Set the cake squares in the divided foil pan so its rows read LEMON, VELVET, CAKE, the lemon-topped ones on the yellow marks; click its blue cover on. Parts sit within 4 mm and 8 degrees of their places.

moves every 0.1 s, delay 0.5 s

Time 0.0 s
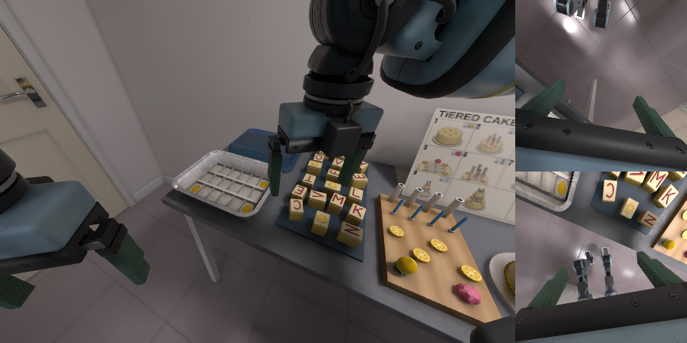C538 R522550306500600499598500518110e596511298 L452558272500600499402499482110e378515252 E490538

hold
B501501499
B504504497
B509508493
B514512490
B519516487
B523520484
B526523480
B529526478
B533529476
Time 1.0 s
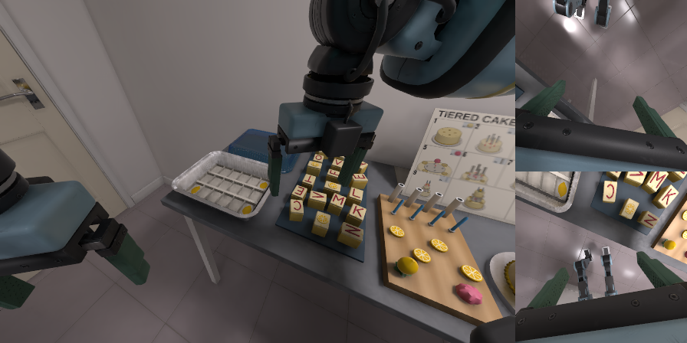C538 R522550306500600500598501518110e596511299 L451557272499600500402499482110e377515254 E490538

B536531474
B539533472
B540534471
B542536469
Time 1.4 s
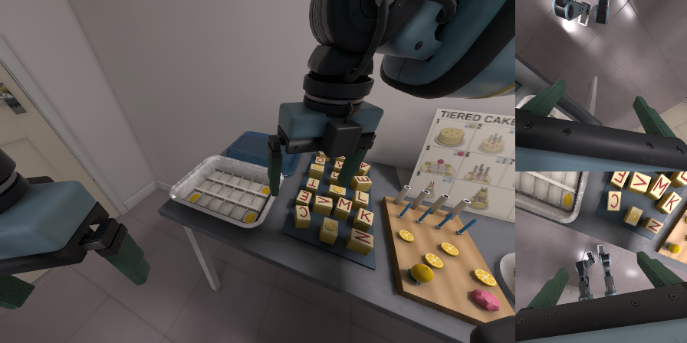C538 R522550306500600500598500518110e595511299 L452558272499600499402499482110e377515255 E490538

B543537468
B543537468
B543536469
B543536469
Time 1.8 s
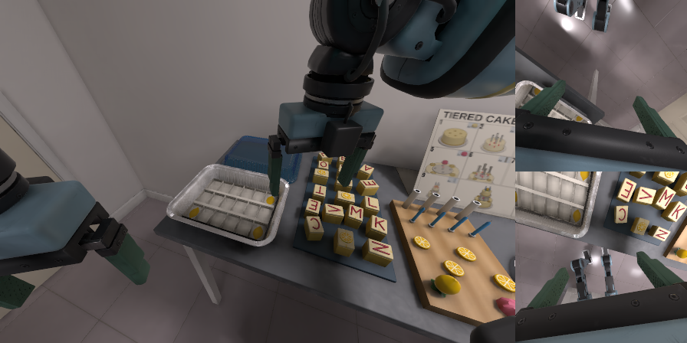C538 R522550306500600500598500518110e595511299 L452558272499600499402499482110e377515256 E490538

B542536470
B540534471
B537532473
B535530474
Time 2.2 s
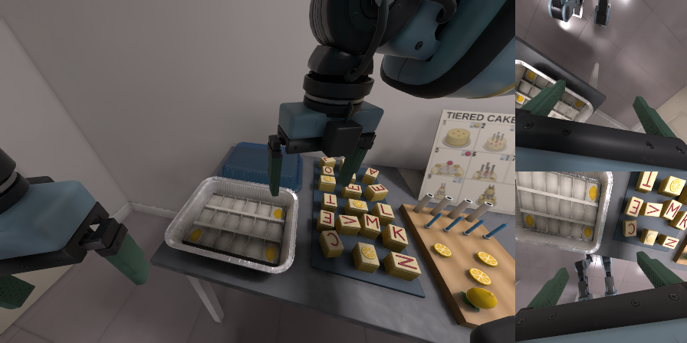C538 R522550306500600499598500518110e595511299 L452558272500600499402499482110e377515256 E490538

B532528476
B529525479
B526522481
B522519484
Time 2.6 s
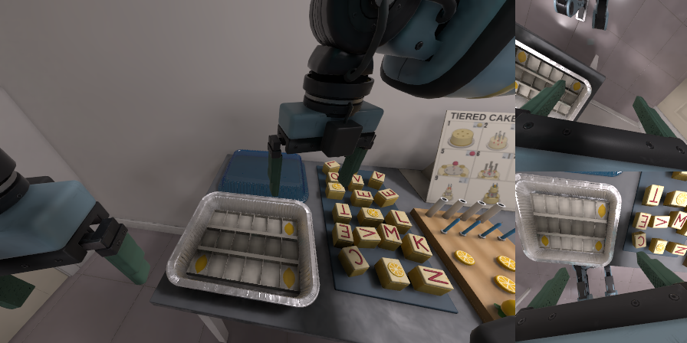C538 R522550306500600499598500518110e596511299 L452558272500600499402500482110e377515255 E490538

B517515487
B512511491
B508508494
hold
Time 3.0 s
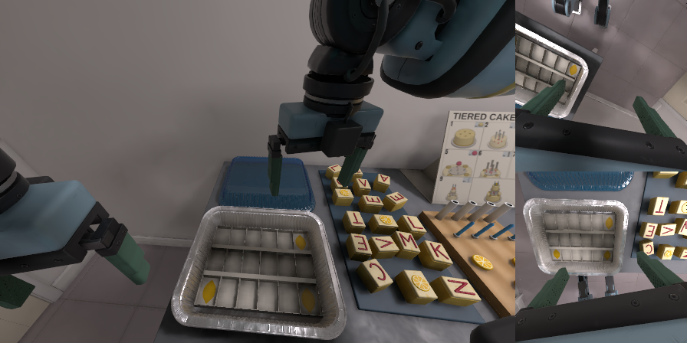C538 R522550306500600499598500518110e596511299 L452558272500600499402500482110e378515254 E490538

hold
hold
hold
hold
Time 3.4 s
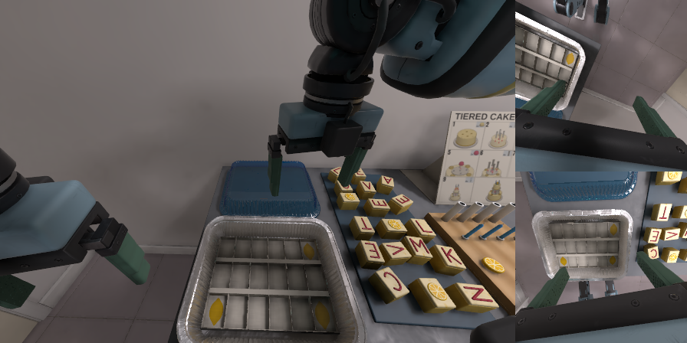C538 R522550306500600499598500518110e596511298 L452558272500600499402499482110e378515253 E490538

hold
hold
hold
R504503506500501500460 L493503501500509500460
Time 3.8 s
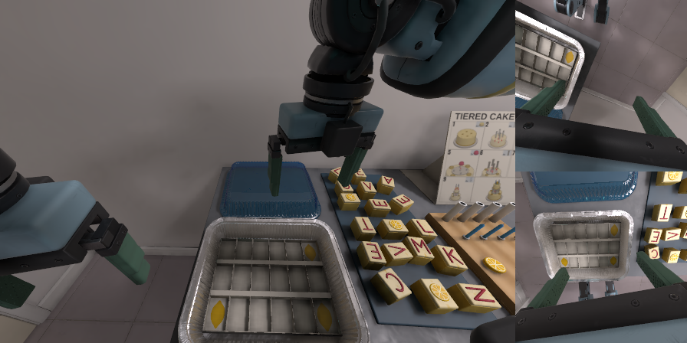C538 R522550306500600499598500518110e596511298 L451557272499600499402499482110e378515252 E490538

R509506513500503500460 L484506502500519500460
R515510521500506500460 L475509502500528500460
R520512527500509500460 L467511502500535500461
R525516534500512500468 L457515499500538501500e474528469
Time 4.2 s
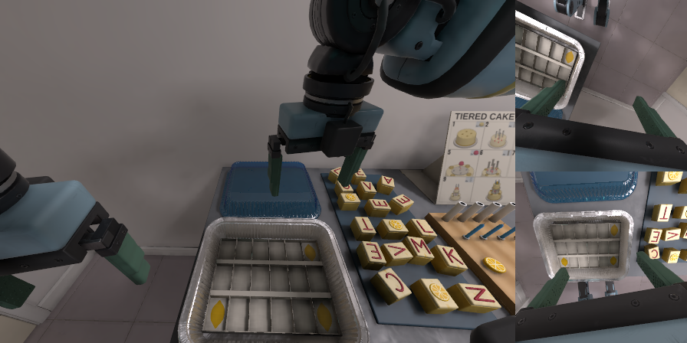C538 R522550306500600499598500518110e596511298 L452558272500600499402499482110e378515252 E490538

R529519540500515500500 L450517496501538501500e473527457
R532521544500517500500 L447519493501537500500e475527449
R533521545501519500500 L447519492500536500500e478527446
R533521546501523500500 L449518493500536501500e485521449
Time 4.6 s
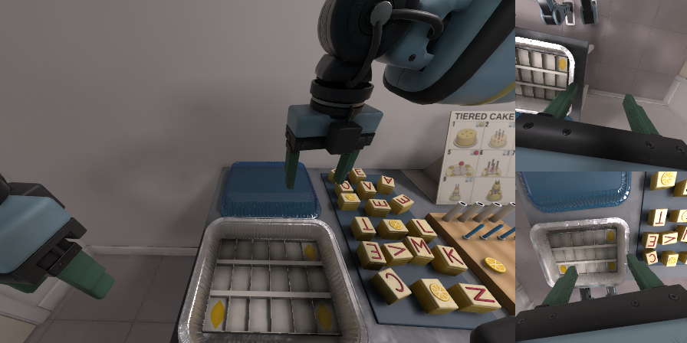C538 R528554315500600499600501509065e601516298 L441561273500600499402500522060e371524247 E490538

R534522547500526500500 L453517495500537501500
R535522548500527500500 L459514497500538501500
R536523549501528499500 L466512498500538501500
R536524550501527499500e493508506 L475509499501533501500
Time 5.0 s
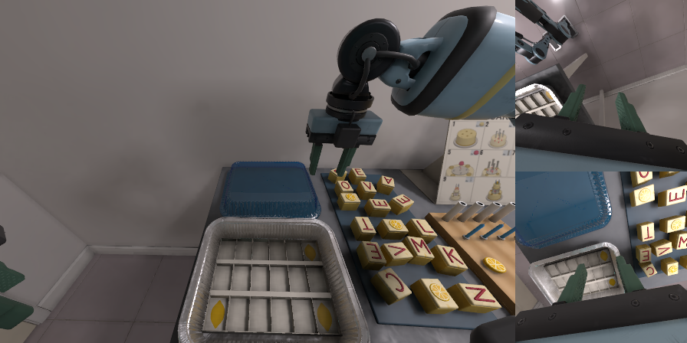C538 R541563333499600499599501484048e608522297 L419569270500600500428500570050e360536226 E490538

R535525549501524500500 L484506499501526500500
R531526545501520500500 L492503500500517500500
R526529538501517500500 L497501500
R520529529501514500500
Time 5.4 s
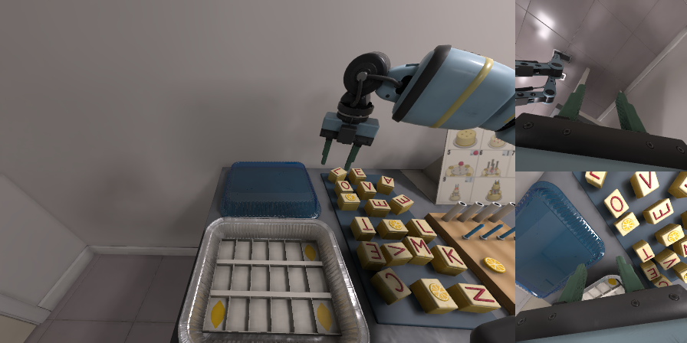C538 R557573354499600499584500446048e609528298 L401576268500600500476500597050e357542209 E490538

R514527521501512500500
R508521514501508499500
R504515509500505499500
R501508505
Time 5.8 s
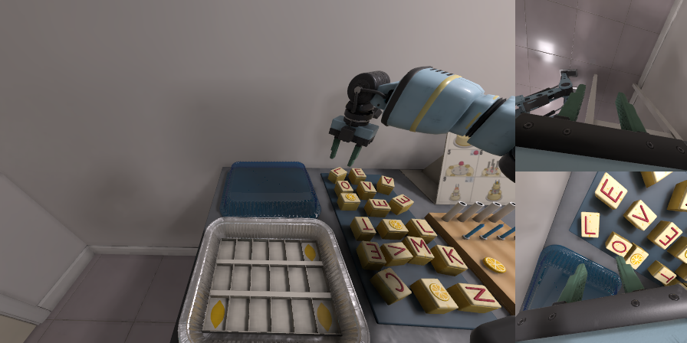C538 R571585372499600499563500423048e603533303 L397577268500600500502500600050e357543205 E490538

hold
R500500500
hold
hold
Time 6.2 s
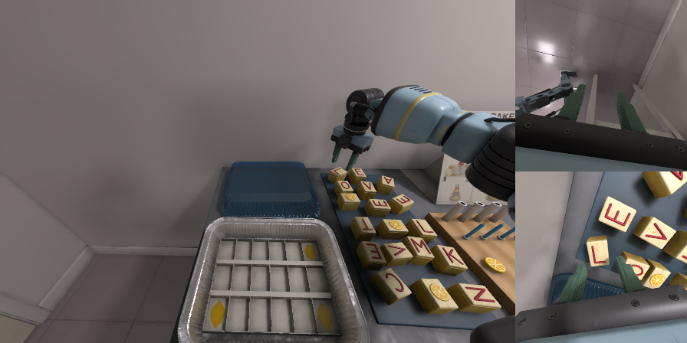C538 R576594379500600500553499415048e597538306 L397577268500600500502500600050e357543205 E490538

R500505500501503501500
R502512501501506501500
R503516501500507500500
R501516501500506500500
R500515500
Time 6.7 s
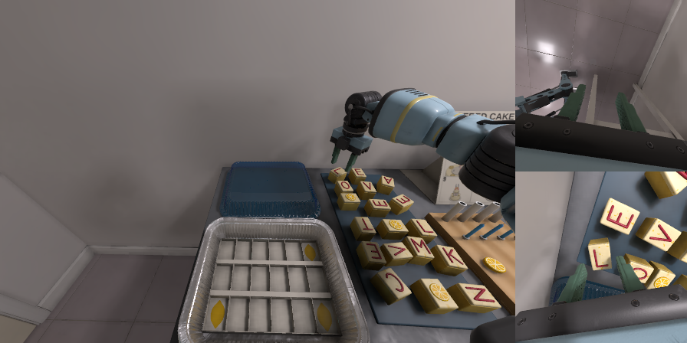C538 R576595380500600500552500415048e597538306 L397577268500600500502500600050e357543205 E490538

R500512500500501500497
R500508501500501500496
R500506500500500500500
R500503500500500500497
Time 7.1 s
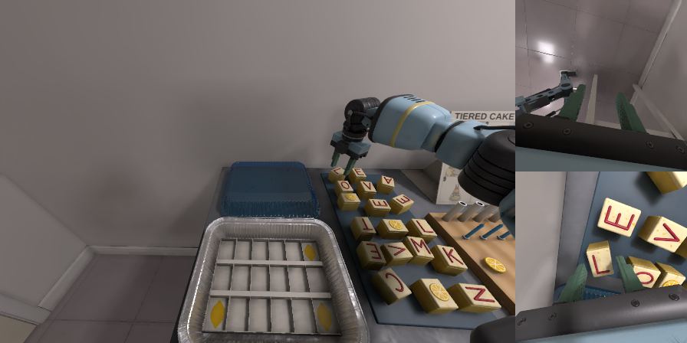C538 R577601380500600500544500410048e598541306 L397577268500600500502500600050e357543205 E490538

R500501500
hold
R500500500500500500497
hold
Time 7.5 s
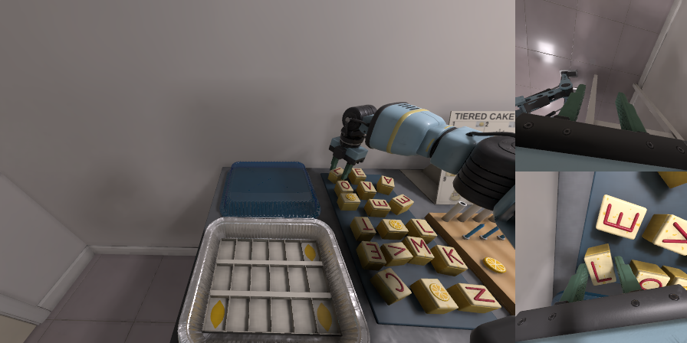C538 R577605380500600500543500410044e598543306 L397577268500600500502500600050e357543205 E490538

R500500500500500500497
hold
hold
R500500500500500500497
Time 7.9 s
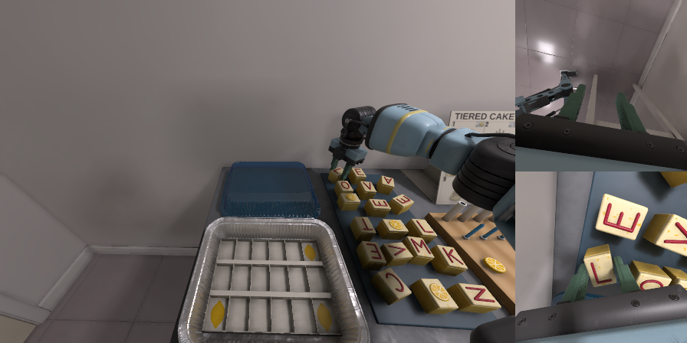C538 R577605380500600500543500410038e598543306 L397577268500600500502500600050e357543205 E490538

hold
hold
R500493500500499500500
R500484500
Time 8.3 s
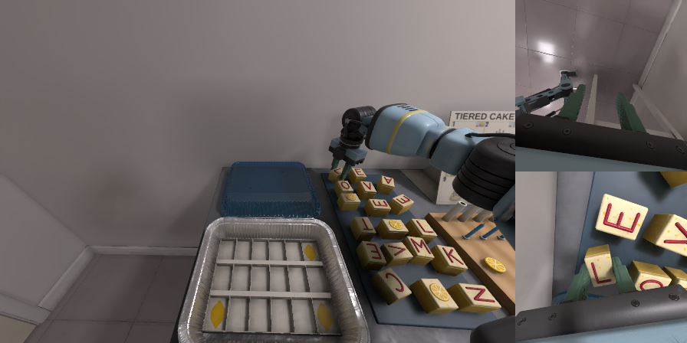C538 R577605380500600500543500410035e597543306 L397577268500600500502500600050e357543205 E490538

R500473499
R498467497
R489466486500499499500
R477471473499497499500e517480489 Le500501500
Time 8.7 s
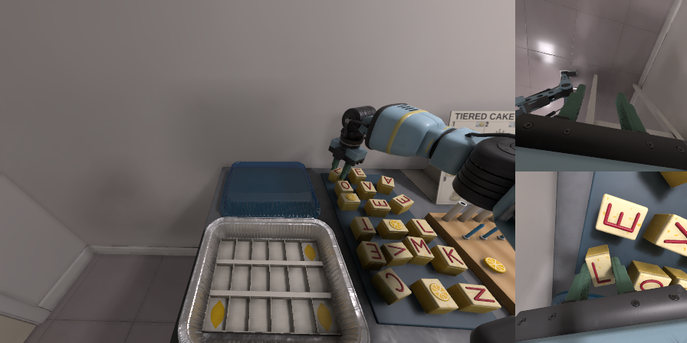C538 R577604380500600500544500410033e598543306 L397577268500600500502500600050e357543205 E490538

R466482461499494500500
R460493453500492500500 L500500500
R458499450500489500500
R457500450499487501500
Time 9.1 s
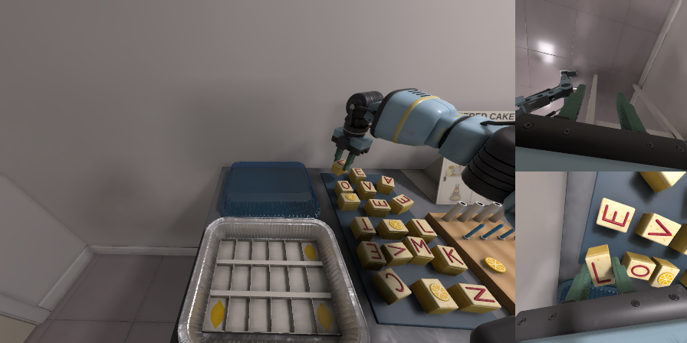C538 R575592377500600501544500410033e600537304 L397577268500600500502500600050e357543205 E490538

R457500450499484501500e502496498
R456501450499480500500e496493501
R456501450499477500500
R456501449499475500500
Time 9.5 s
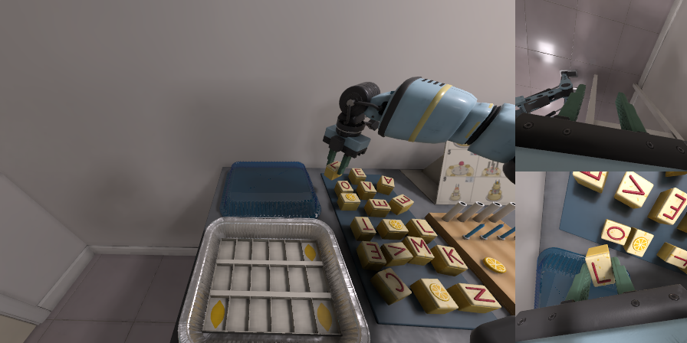C538 R558587359501600501555500416033e608532300 L397577268500600500502500600050e357543205 E490538

R457501450499474500500
R456500450499474500500
R456500450499475500500e471492512
R458501451500478501500e467490511
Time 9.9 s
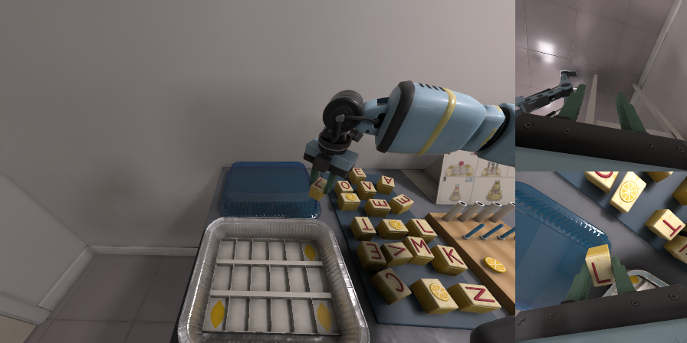C538 R540587337500600501576500435033e607530300 L397577268500600500502500600050e357543205 E490538

R462503456500482501500
R466505461499485500500
R472508469499488500500
R479511476500491500500
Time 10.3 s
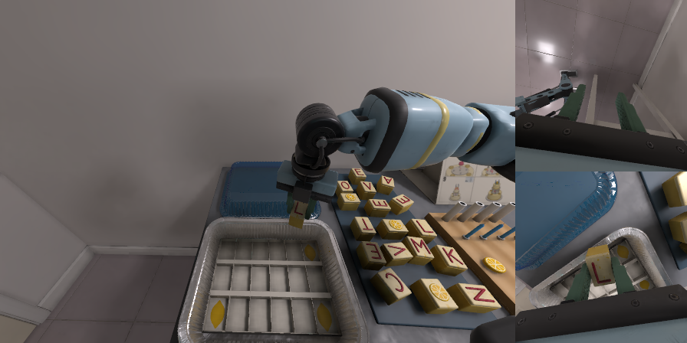C538 R521587316501600500595499469033e596528304 L397577268500600500502500600050e357543205 E490538

R487511484500494500500
R492509490499496501500
R496505496
hold
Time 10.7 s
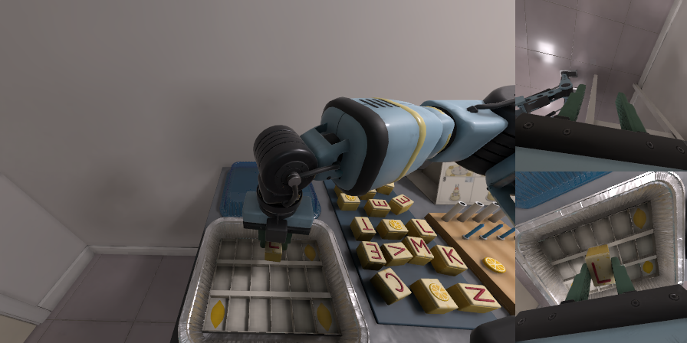C538 R506589299500600500600500492033e582527309 L397577268500600500502500600050e357543205 E490538

hold
R500507500
R500514501
R500517501
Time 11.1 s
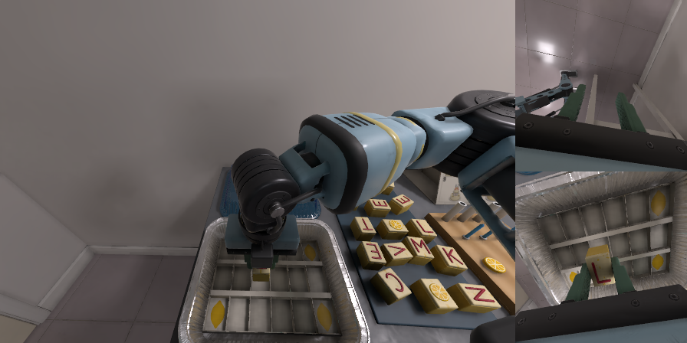C538 R502593294500600500600500498033e576529310 L397577268500600500502500600050e357543205 E490538

R500517500501501499500
R500517499e498505502
R500514500500500500500e499504501
R501511501
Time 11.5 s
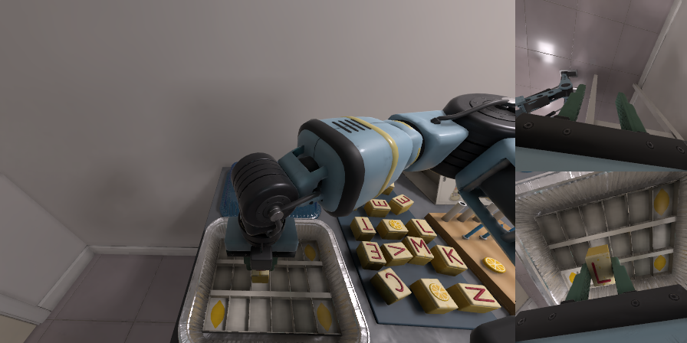C538 R502596294500600500600500498033e576531311 L397577268500600500502500600050e357543205 E490538

R500509500
R500506500
R500504500500500500509
hold
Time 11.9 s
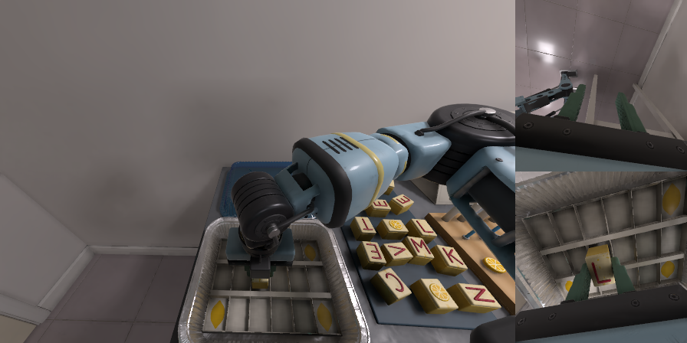C538 R502603294501600500600499498033e575533311 L397577268500600500502500600050e357543205 E490538

hold
hold
hold
hold
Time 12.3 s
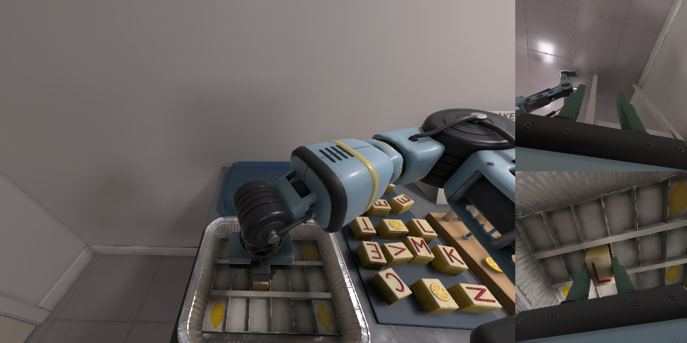C538 R502605294500600500600500498037e575535311 L397577268500600500502500600050e357543205 E490538

R500492500
R500484500
R501477501
R504475501500502500500
R509479503500510500500
R514486505500519500519
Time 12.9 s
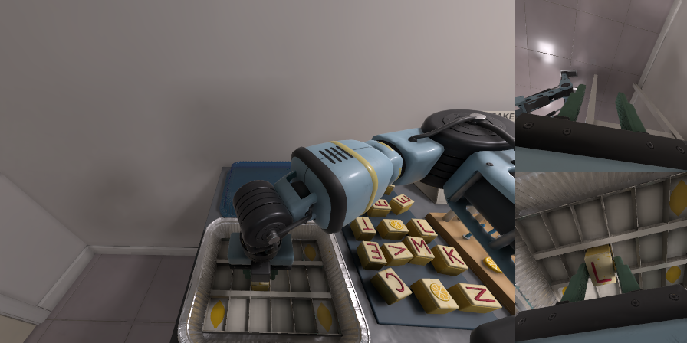C538 R502604294500600500600500498042e575535311 L397577268500600500502500600050e357543205 E490538

R517491508500529500500e519490494
R518494508500535500500e520492494
R519497508500538500500e520493493
R520499508500539500500
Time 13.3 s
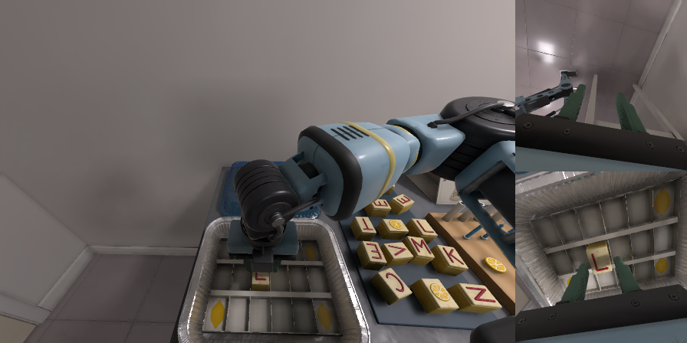C538 R504595294500600500600500491042e578530310 L397577268500600500502500600050e357543205 E490538

R520499508500539500500
R520499508500539500500
R520500508500538500500
R519500508500538500500e520496491
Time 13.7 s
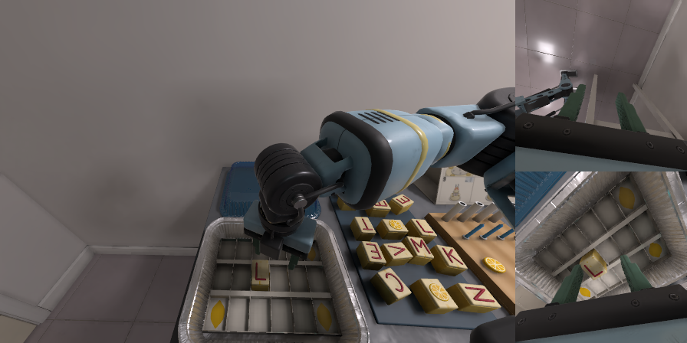C538 R511592298500600500584500445061e587526307 L397577268500600500502500600050e357543205 E490538

R519500508500539500500
R519500508500539500500
R520500508500539500500
R520500508500538500500e518498489
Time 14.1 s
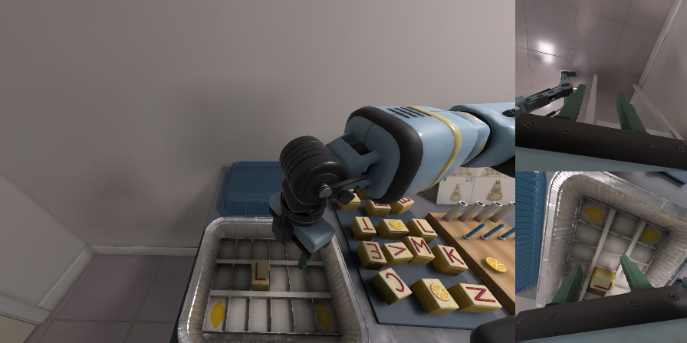C538 R520591301500600500539500408061e596526304 L397577268500600500502500600050e357543205 E490538

R520500508500538500500
R519500508500539500500
R519500508501539500500
R520500508500538499500
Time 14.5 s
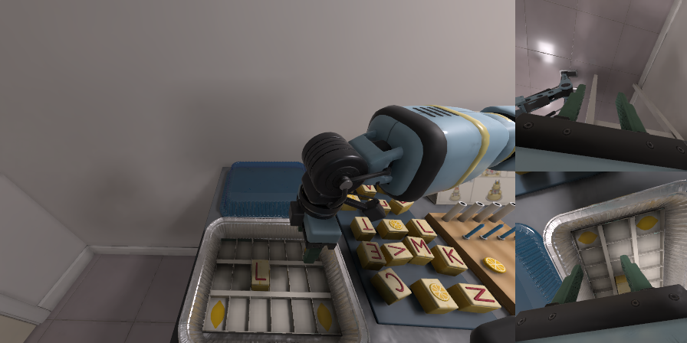C538 R529592305500600499482499402061e605526300 L397577268500600500502500600050e357543205 E490538

R520500508500538500500e515499488
R519500508500539500500
R519500508500539500500
R520500508500539500500
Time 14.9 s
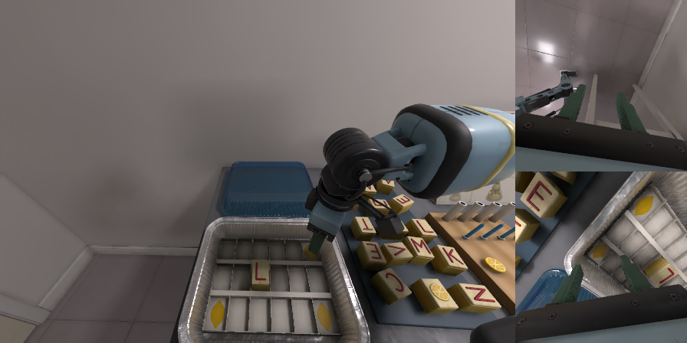C538 R537592308500600500430500428061e612526295 L397577268500600500502500600050e357543205 E490538

R520500508500538500500e513502488
R520500508500538499500e511500489
R519499508500539499500e512502489
R519500508500539500500e511503489
